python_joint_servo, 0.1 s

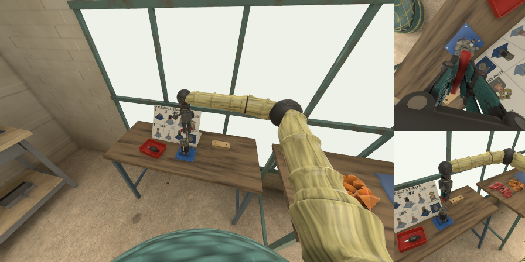R joints 92 26 85 88 -88 -86 144, 810 -10 266, 0 0 -100, 99 13 0, 14. Torso joints 783. Camera 134 -9 821, 76 -8 -64, -10 -99 0
arm.servo_j([1.613, 0.450, 1.483, 1.533, -1.528, -1.508, 2.517])
arm.gripper.move(0.014)
torso.move(0.783)

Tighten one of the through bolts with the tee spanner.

arm.servo_j([1.596, 0.452, 1.490, 1.539, -1.551, -1.504, 2.872])
arm.gripper.move(0.000)
torso.move(0.794)
